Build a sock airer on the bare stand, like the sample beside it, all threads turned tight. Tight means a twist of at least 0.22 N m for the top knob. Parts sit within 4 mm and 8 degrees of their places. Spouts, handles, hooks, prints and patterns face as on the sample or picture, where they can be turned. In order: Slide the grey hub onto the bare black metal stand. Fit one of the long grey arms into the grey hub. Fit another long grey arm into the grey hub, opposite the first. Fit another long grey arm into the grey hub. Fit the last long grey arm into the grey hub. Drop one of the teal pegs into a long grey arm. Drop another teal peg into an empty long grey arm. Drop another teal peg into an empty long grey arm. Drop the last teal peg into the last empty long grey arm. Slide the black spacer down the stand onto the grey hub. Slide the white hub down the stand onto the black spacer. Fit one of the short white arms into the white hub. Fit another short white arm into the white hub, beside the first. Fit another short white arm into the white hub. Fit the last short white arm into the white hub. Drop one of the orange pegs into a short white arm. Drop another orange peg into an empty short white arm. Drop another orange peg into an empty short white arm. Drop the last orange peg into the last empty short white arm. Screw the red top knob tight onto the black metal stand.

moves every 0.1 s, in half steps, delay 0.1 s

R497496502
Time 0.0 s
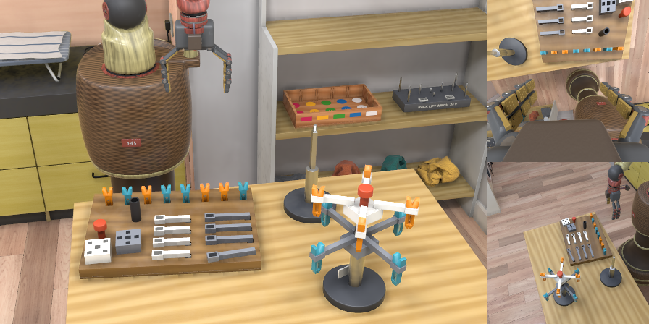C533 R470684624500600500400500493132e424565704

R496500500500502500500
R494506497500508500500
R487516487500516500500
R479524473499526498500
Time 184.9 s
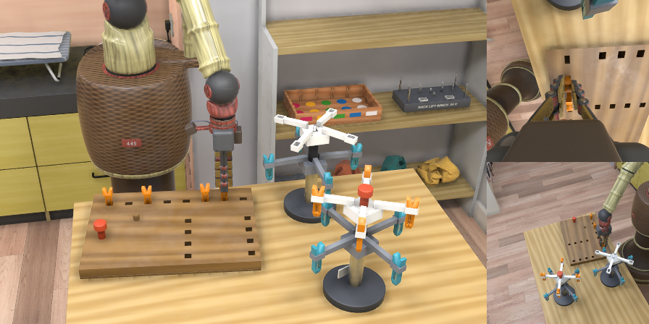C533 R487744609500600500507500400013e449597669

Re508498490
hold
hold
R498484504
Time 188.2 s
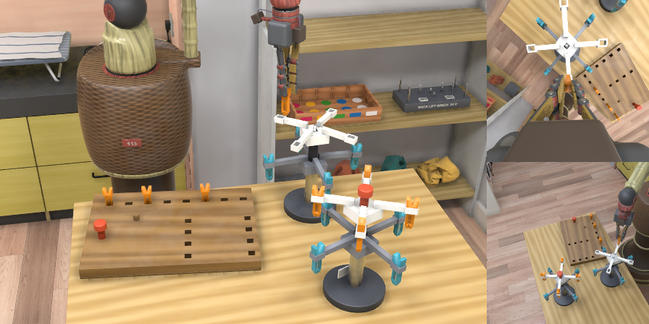C533 R526680623503600498447500415013e451577692

R497496502
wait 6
R488500507
R480504509500496500500
R480504509
R487502505
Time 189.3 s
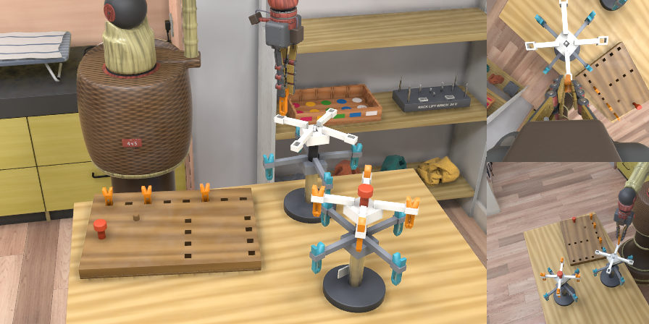C533 R524681623503600498448500415013e450576693

R493504504
R497508502
R498510501
R498510501
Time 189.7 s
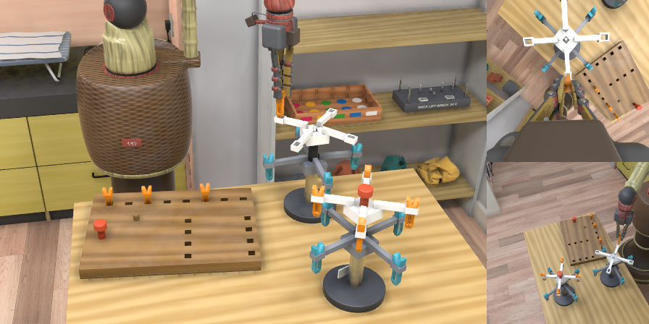C533 R522683624503600498448500414013e449576693

R498510504
R498510504
hold
R497498502
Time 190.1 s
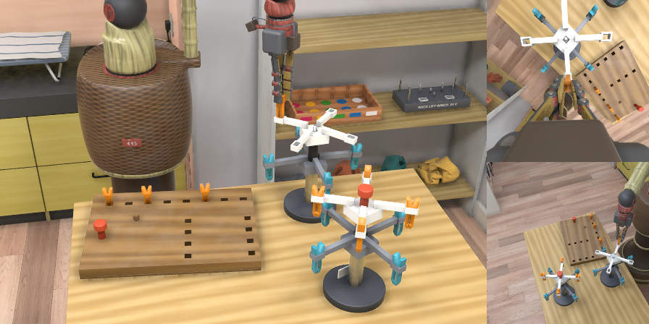C533 R523686624503600498448500414013e450577693

hold
hold
R497512502
R499526503
R499536503
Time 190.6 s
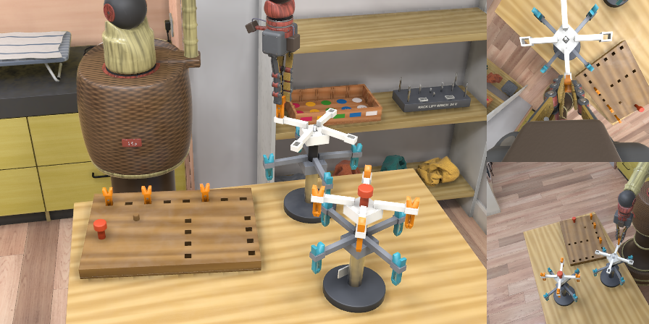C533 R522687624503600498448500414013e450577692

R498536501
R497530502
R497518502
R498504504
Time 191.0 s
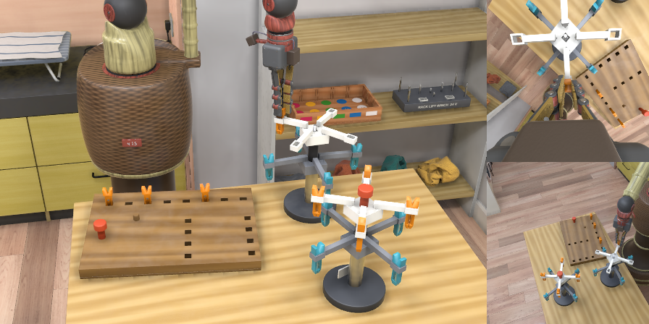C533 R523695624503600499448500414013e452580690

hold
hold
hold
R497496502500498500513
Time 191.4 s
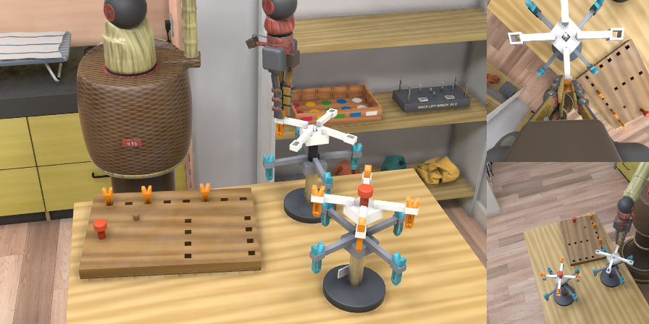C533 R523696624503600498448500415013e452580690

hold
hold
hold
hold
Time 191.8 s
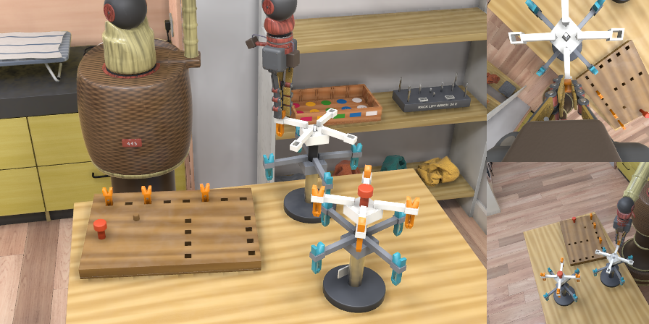C533 R523696624503600498449500414015e452580690

hold
hold
hold
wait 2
R498484501
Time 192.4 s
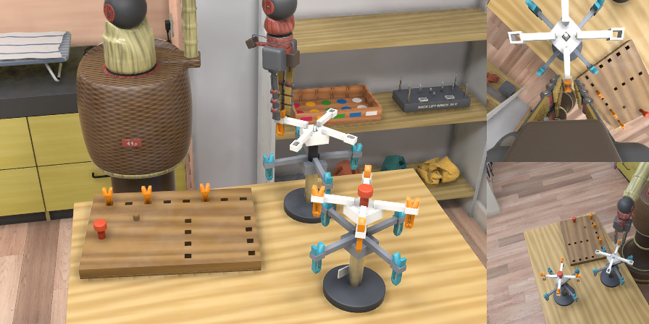C533 R523696624503600498449500414026e452580690

R498472501
R497464502
R493466504
R484474500500498500500
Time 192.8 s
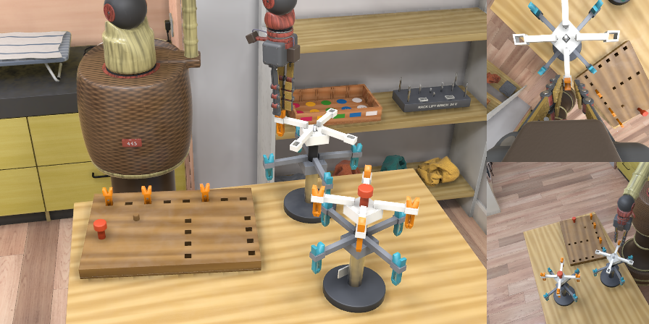C533 R523692624503600498449500414027e451578691

R468484498501494502500
R444494491501490502500
R421500489500486500500
R402510488500486500500
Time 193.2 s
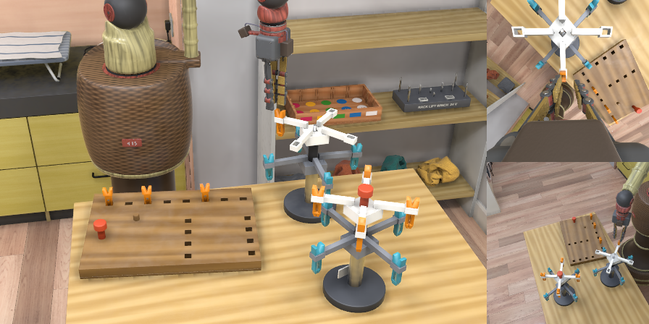C533 R517689622503600499452500412027e447576692

R395516488498486501500
R396522485499488503500
R396528485499488503503
R398534484501486502500
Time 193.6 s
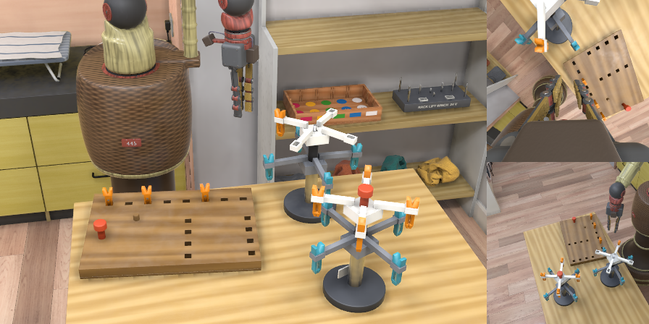C533 R495693619503600499462500408027e438573693

R399536486501486502500
R399536486499488503500
R397536487499488503500
R398538488499488503500
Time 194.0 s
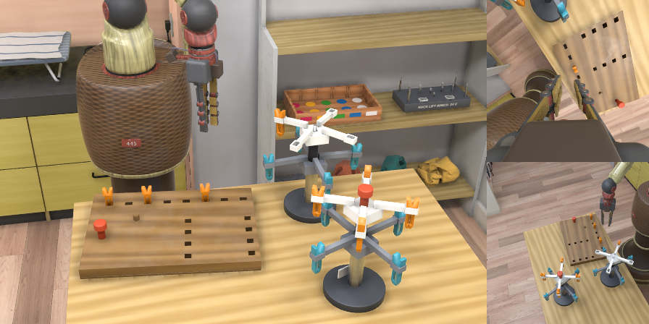C533 R474701615503600500471500404030e430573691

R399540486499488503500
R400542485499488503500
R400542485499488503500
R401542486499488503500
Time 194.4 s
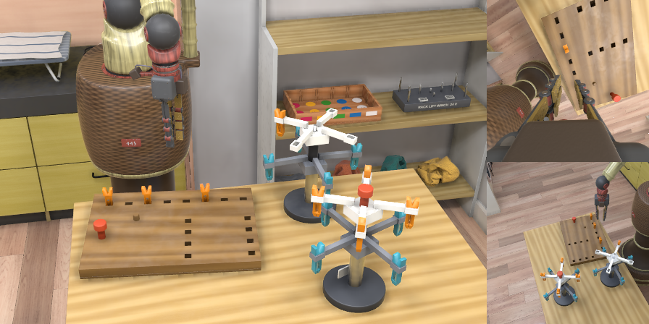C533 R452711611502600500480501402030e424575687

R400542487499488503500
R401540486499488503500
R403540485498486501500
R409542487499486503500
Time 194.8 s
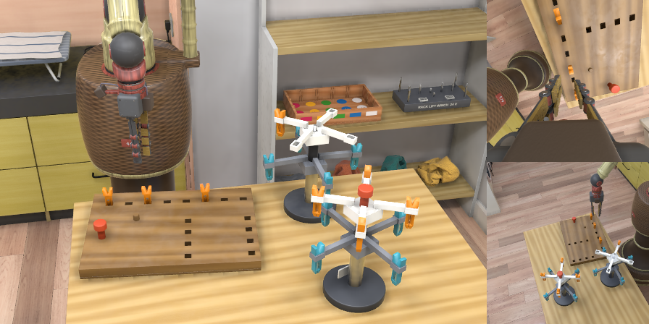C533 R431720607502600500489501401030e417578681

R419540490499488503500
R439536492499488503500
R456534493498488504500
R475532496499490503500
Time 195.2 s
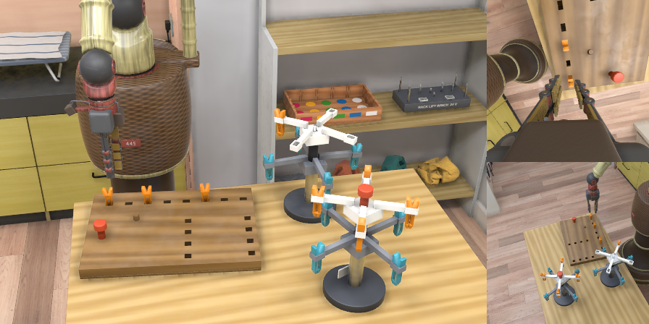C533 R414729604501600501499501400030e410582674

R487528501498492501500
R493518500
R498510501
R501504502
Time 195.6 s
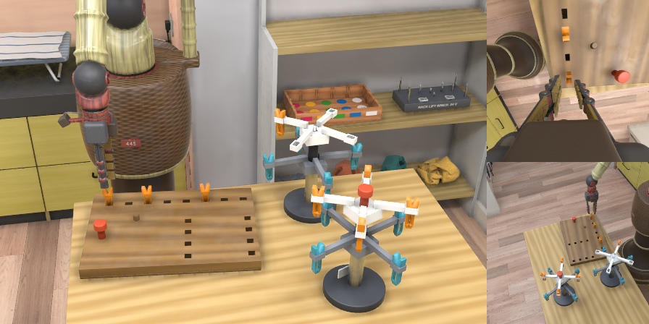C533 R410736603500600500505500400030e409586670

R499500503
hold
hold
hold
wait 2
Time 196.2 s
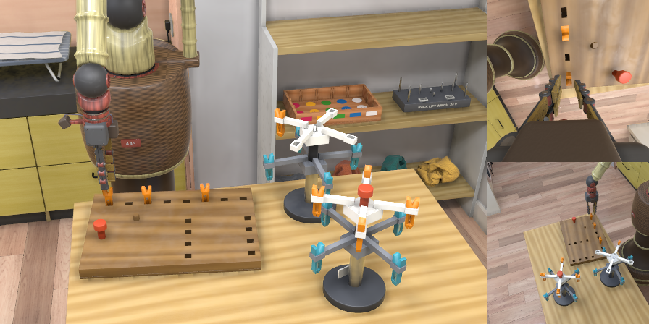C533 R410737603500600500505500400030e409586670

hold
hold
R500498500
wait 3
R503512501
